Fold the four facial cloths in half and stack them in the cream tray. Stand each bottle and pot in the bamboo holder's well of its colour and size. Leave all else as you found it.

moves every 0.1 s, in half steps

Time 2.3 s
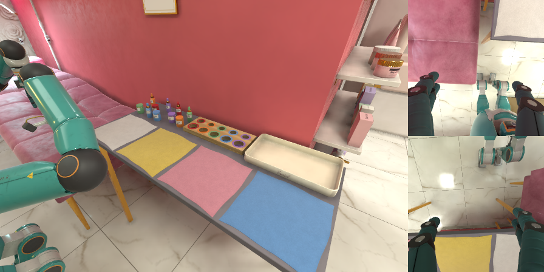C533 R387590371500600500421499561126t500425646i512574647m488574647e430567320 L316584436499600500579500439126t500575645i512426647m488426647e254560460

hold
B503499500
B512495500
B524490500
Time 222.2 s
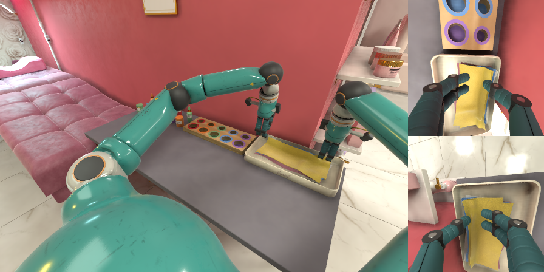C533 R600601374517596522441528424018t500482645i512517647m488517646e596563289 L553596401515597519559476577023t500521646i512481647m488480647e472556392

hold
R498504499
R495510498
R492516494
R490520493500502500500
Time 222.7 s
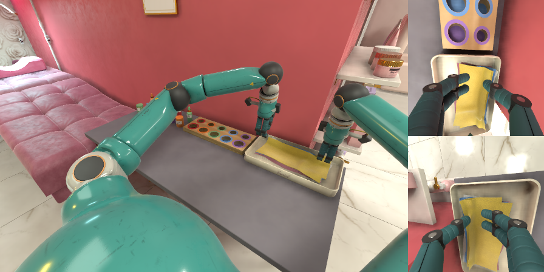C533 R599602373517596522441528424018t500482645i512517647m488517646e597564288 L553596401515597519559476577023t500521646i512481647m488480647e472556392

R490524493e504504491
R490524493500502500500
R491524496500502500500
R493528497
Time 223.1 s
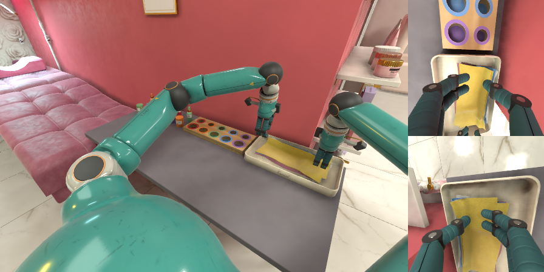C533 R596608372518596522440528425018t500482645i512517647m488517646e598566287 L553596401515597519559476577023t500521646i512481647m488480647e472556392

R496528498500502500500
R499526497
R498520499500502500500
R500514500
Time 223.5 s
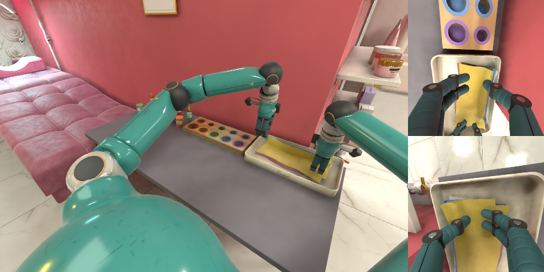C533 R596613372518596522439528426018t500482645i512517647m488517646e599568286 L553596401515597519559476577023t500521646i512481647m488480647e472556392

R500510500
R502506501
hold
R504502502
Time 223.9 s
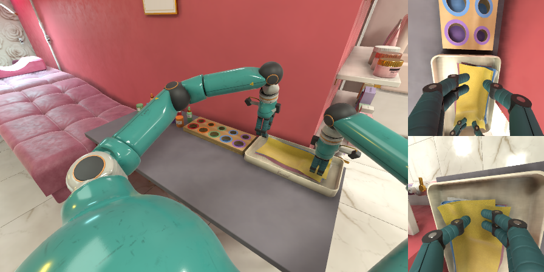C533 R596615372518596522439528426018t500482645i512517647m488517646e599569286 L553596401515597519559476577023t500521646i512481647m488480647e472556392

R505500502500498500500
R507500505
R507500505500498500500
R507500503500498500500
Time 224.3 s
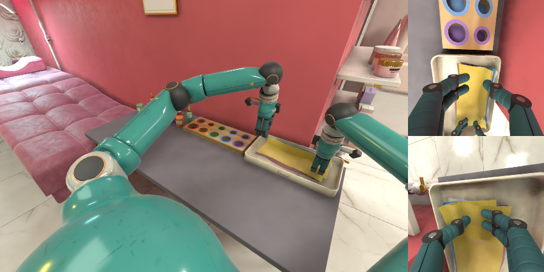C533 R597615373518596522440528425018t500482645i512517647m488517646e598569287 L553596401515597519559476577023t500521646i512481647m488480647e472556392

R507500503500498500500i500500499
R507500505500498500500
R505500504500498500500
R504500502500498500500
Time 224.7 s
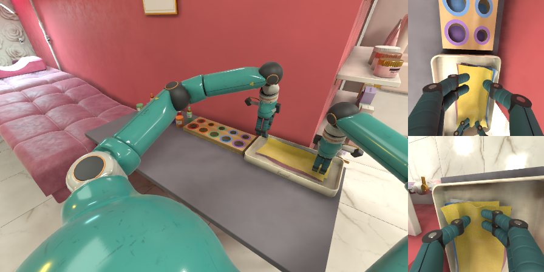C533 R599615373518596522441528424018t500482645i512517646m488517646e598569287 L553596401515597519559476577023t500521646i512481647m488480647e472556392

hold
hold
hold
R500496500
R502488501
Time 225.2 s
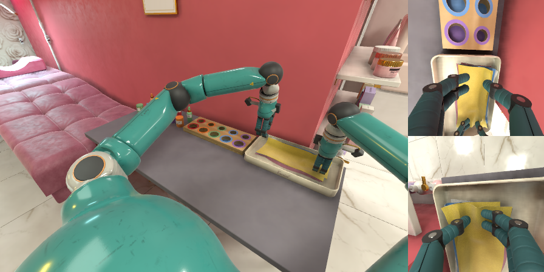C533 R599615373517596522441528424018t500482645i512517646m488517646e598569287 L553596401515597519559476577023t500521646i512481647m488480647e472556392

R501480503499500502500
R499474502
R500470500497500501500
R501468498497500501500
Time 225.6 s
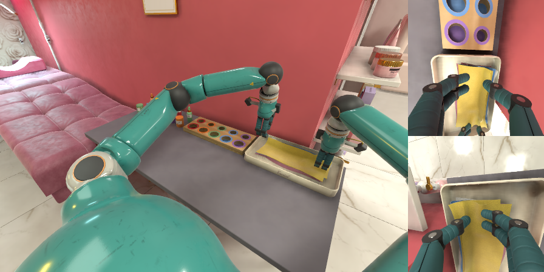C533 R599610374517596522441527424018t500482645i512517646m488517646e597567288 L553596401515597519559476577023t500521646i512481647m488480647e472556392

R500468496
R501468492499500502500
R501470487497500503500e497480497
R500470485e499480493
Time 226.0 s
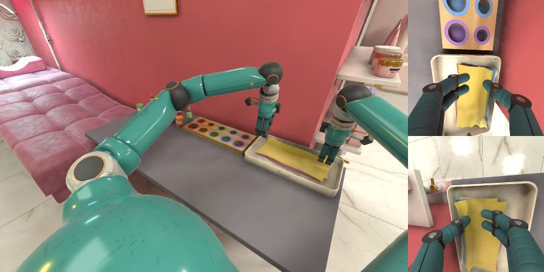C533 R599602372515597520441525423018t500482645i512517646m488517646e597564288 L553596401515597519559476577023t500521646i512481647m488480647e472556392

R500474485e501484494
R499476487497500501500
R500482489
R500488491
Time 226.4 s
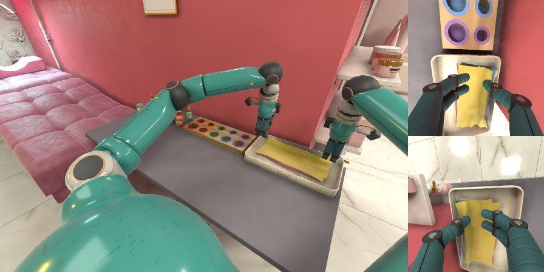C533 R599597369514597518440523423018t500482645i512517646m488517646e597561286 L553596401515597519559476577023t500521646i512481647m488480647e472556392

hold
hold
hold
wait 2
R498498495t500491500i500509500m500509500 L494500504t500508500i500491500m500492500
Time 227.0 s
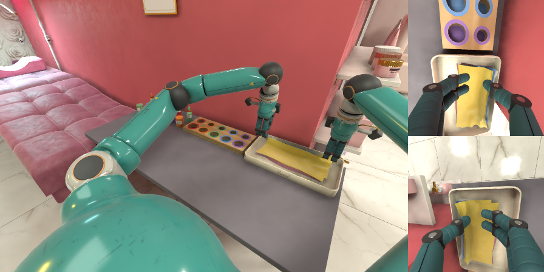C533 R599597368514597518440523423018t500482645i512517646m488517646e597561286 L553596401515597519559476577023t500521646i512481647m488480647e472556392

R494494489t500483500i500518500m500517500 L486498507497502501500t500513500i500486500m500487500
R493492482499500502500t500476500i500524500m500524500 L478498510
R491490476t500478500i500523500m500523500 L470496513497502503500
R487488470497500501500 L462496516497502503500
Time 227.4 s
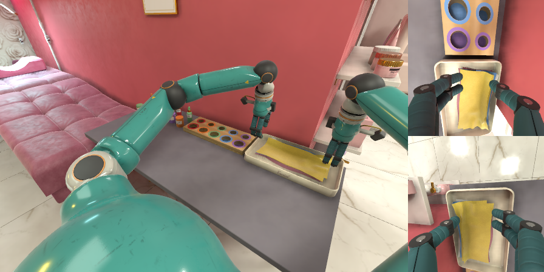C533 R597595365514597518440522423064t500459646i512540646m488539647e598560283 L549595403514597517560478576048t500533646i512468647m488468647e468556394

R483486464497500501500i500508500 L456496520497504503500
R483484460497500503500 L450496524496504505500
R483484455497500503500 L445494526496504505500
R482486451497500503500t500499500 L442494527496504505500
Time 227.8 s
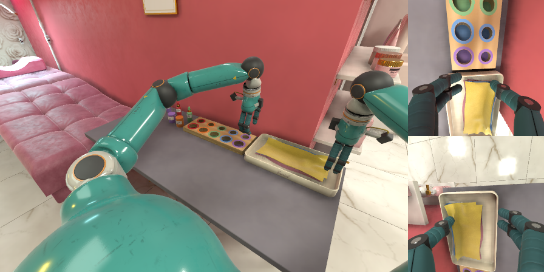C533 R594592356512598516440520423078t500452646i512547646m488547647e600559277 L538594408512598514563481575050t500534646i512467647m488467647e459556398

R481488450497500503500 L442496527495504507500
R481490450497500503500e505488463 L442498527495504507500
R482492451497500503500 L442498527494506504500
R482492451497500503500 L442498527494506504500
